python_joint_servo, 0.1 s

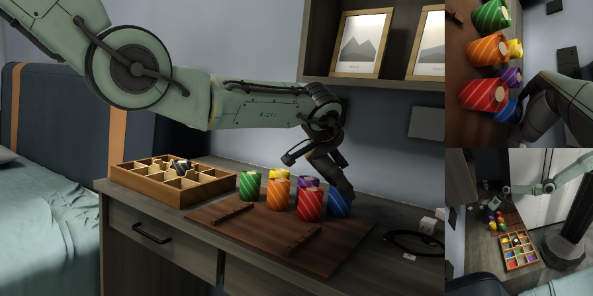R joints 45 44 46 31 -45 -94, 698 -534 78, 24 -58 -78, 92 38 0, 42, tips 19 14 149, 20 98 150, 8 53 89, -14 49 79. Torso joints 626. Camera -85 -465 311, 94 27 -21, 29 -96 6
arm.servo_j([0.792, 0.761, 0.794, 0.537, -0.794, -1.645])
arm.gripper.move(0.042)
arm.move_thumb(0.019, 0.014, 0.149)
arm.move_index(0.020, 0.098, 0.150)
arm.move_middle(0.008, 0.053, 0.089)
arm.move_ring(-0.014, 0.049, 0.079)
torso.move(0.626)

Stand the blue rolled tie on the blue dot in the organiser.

arm.servo_j([0.792, 0.760, 0.779, 0.547, -0.779, -1.658])
arm.gripper.move(0.035)
arm.move_thumb(0.020, 0.019, 0.149)
arm.move_index(0.020, 0.094, 0.150)
arm.move_middle(0.008, 0.052, 0.089)
